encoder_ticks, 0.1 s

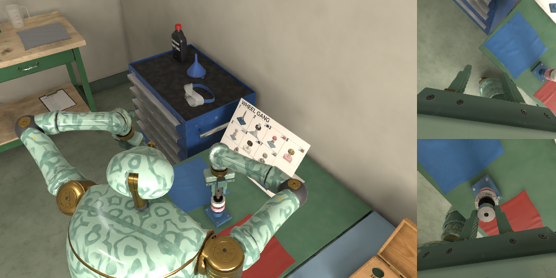R joints 97 25 -94 106 121 -104 -104, 435 -67 985, 0 1 -100, 61 -80 0, 33. L joints -40 112 60 134 120 -94 -88, 407 281 1100, 33 -1 -94, 0 -100 1, 60. Torso joints 334. Base. Camera -341 -386 2050, 66 31 -68, 42 -91 0
3153,2332,980,3250,3430,866,865,33,1598,3323,2731,3572,3408,983,1043,60,334,0,0,2048

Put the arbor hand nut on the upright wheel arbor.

3150,2332,979,3252,3425,868,865,20,1598,3322,2731,3572,3408,983,1043,60,334,0,0,2048
